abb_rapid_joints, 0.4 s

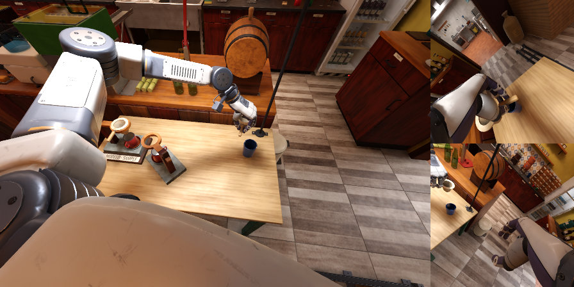R joints 78 70 -49 105 88 -83 8, 531 -341 1309, 0 0 -100, 90 43 0, 46, tips 15 16 124, 24 77 125, 7 77 125, -10 40 66, -22 40 59. L joints 95 40 -113 94 118 -39 -43, 546 95 1072, 0 0 -100, -18 98 0, 6, tips 15 -33 124, 25 -54 126, 5 -56 125, -10 -42 56, -22 -42 51. Torso joints 858. Base. Camera 117 28 1559, 53 23 -82, 40 -92 0
T_ROB_R: MoveAbsJ [78.0,69.6,-49.1,104.6,88.1,-83.3,8.1], vmax, fine, tool0;
T_ROB_R: g_MoveTo 46.4;
T_ROB_R: Set_thumb [15.3,15.8,124.3];
T_ROB_R: Set_index [23.9,77.0,125.3];
T_ROB_R: Set_middle [6.6,77.4,125.0];
T_ROB_R: Set_ring [-10.1,39.9,66.0];
T_ROB_R: Set_little [-21.6,39.5,59.0];
T_ROB_L: MoveAbsJ [94.9,39.7,-112.7,93.6,118.3,-39.3,-42.7], vmax, fine, tool0;
T_ROB_L: g_MoveTo 6.4;
T_ROB_L: Set_thumb [14.6,-33.4,124.0];
T_ROB_L: Set_index [24.6,-53.8,125.6];
T_ROB_L: Set_middle [5.4,-55.7,125.4];
T_ROB_L: Set_ring [-10.4,-42.1,55.8];
T_ROB_L: Set_little [-21.9,-41.8,50.8];
Set_torso [858.4];
Set_base [0.0,0.0,0.0];

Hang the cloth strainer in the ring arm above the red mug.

T_ROB_R: MoveAbsJ [78.1,69.5,-49.1,104.6,88.0,-83.4,8.1], vmax, fine, tool0;
T_ROB_R: Set_thumb [15.4,15.9,124.3];
T_ROB_R: Set_index [23.9,76.9,125.3];
T_ROB_R: Set_middle [6.5,77.7,125.0];
T_ROB_R: Set_ring [-10.1,40.5,65.2];
T_ROB_R: Set_little [-21.1,39.5,59.1];
T_ROB_L: MoveAbsJ [105.7,52.9,-124.5,110.5,85.2,-29.2,10.6], vmax, fine, tool0;
T_ROB_L: g_MoveTo 0.0;
T_ROB_L: Set_thumb [17.8,-55.2,115.7];
T_ROB_L: Set_index [21.0,-41.0,120.1];
T_ROB_L: Set_middle [5.1,-45.9,120.2];
T_ROB_L: Set_ring [-10.6,-42.3,55.7];
T_ROB_L: Set_little [-21.4,-41.8,50.6];
